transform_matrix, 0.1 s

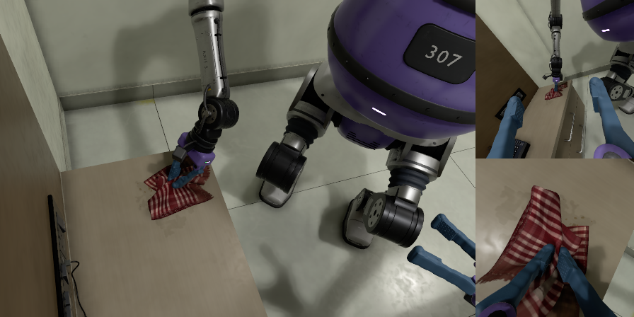R 376 -389 419, 47 -22 -85, -43 -90 0, 3. L 422 95 704, -34 -93 -12, -89 36 -28, 100. Camera 803 -149 1209, -58 -14 -80, -42 89 15
right matrix: 0.768 -0.434 0.470 0.376 -0.373 -0.901 -0.223 -0.389 0.520 -0.004 -0.854 0.419; gripper: 0.003
left matrix: -0.303 -0.889 -0.343 0.422 -0.014 0.364 -0.931 0.095 0.953 -0.277 -0.123 0.704; gripper: 0.100

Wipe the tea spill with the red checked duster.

right matrix: 0.751 -0.481 0.452 0.363 -0.410 -0.877 -0.252 -0.423 0.518 0.004 -0.856 0.414; gripper: 0.002
left matrix: -0.302 -0.889 -0.343 0.422 -0.015 0.364 -0.931 0.094 0.953 -0.276 -0.123 0.703
